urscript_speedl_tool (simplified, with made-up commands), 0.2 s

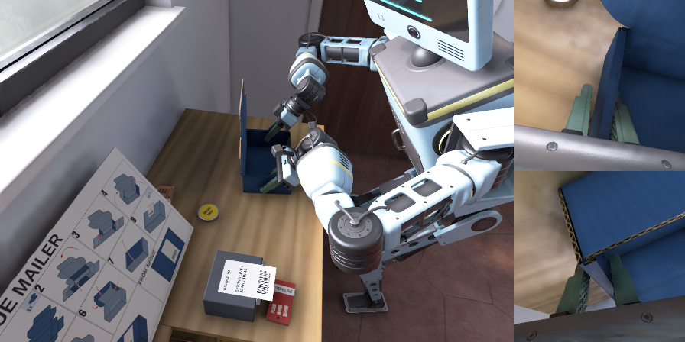R 66 673 871, -60 79 -11, -8 -20 -98, 24. L 51 683 643, -64 77 0, 0 0 100, 18. Base. Camera 719, 3 70 72, 100 -4 0

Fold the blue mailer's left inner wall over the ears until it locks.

right: speedl(in_tool([-0.009, -0.002, 0.010, 0.24, -0.18, -0.53]), a=5)
right: rq_move(200)
left: speedl(in_tool([0.000, 0.022, 0.008, 0.00, 0.00, 0.00]), a=5)
left: rq_move(214)
set_base([0.000, 0.000, 0.00])
